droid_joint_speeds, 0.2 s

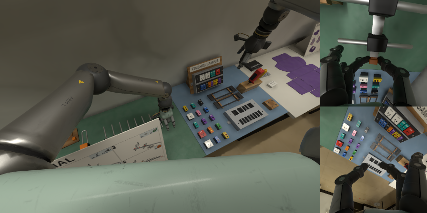R joints 113 40 -129 54 -81 28 130, 631 -481 414, 0 0 -100, 86 -51 0, 27, tips 0 -23 145, 23 93 137, 0 21 146, -23 102 129. L joints 79 -3 -120 76 -55 -7 12, 478 -70 110, 5 -6 -100, 93 37 3, 14, tips 0 17 145, 23 -77 146, 0 -15 146, -23 -77 145. Torso joints 936. Base. Camera 126 -9 847, 52 -3 -86, -7 -100 0

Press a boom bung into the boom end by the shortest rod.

[0.00, 0.00, 0.00, 0.00, 0.00, 0.00, 0.00, 0.79, 0.000, 0.000, 0.000, 0.000, 0.000, 0.000, 0.000, 0.000, 0.000, 0.000, 0.000, 0.000, 0.00, 0.00, 0.00, 0.00, 0.00, 0.00, 0.00, 1.00, 0.000, -0.046, -0.038, 0.000, 0.000, 0.000, 0.000, 0.058, -0.068, 0.000, 0.000, 0.000, 0.000, 0.000, -0.001, 0.00]
